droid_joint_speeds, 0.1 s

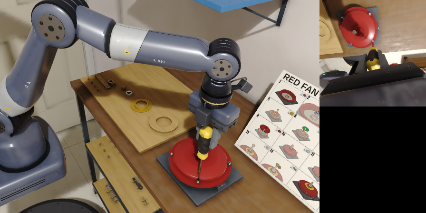R joints 46 43 50 0 87 -56, 447 -404 221, 0 1 -100, 17 -99 -1, 31. Torso joints 498. Base. Camera 52 -738 715, 46 63 -62, 82 -57 3

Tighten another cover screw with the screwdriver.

[0.01, -0.01, 0.04, 0.05, 0.00, -2.28, 0.80, 0.000, 0.000, 0.000, 0.00]
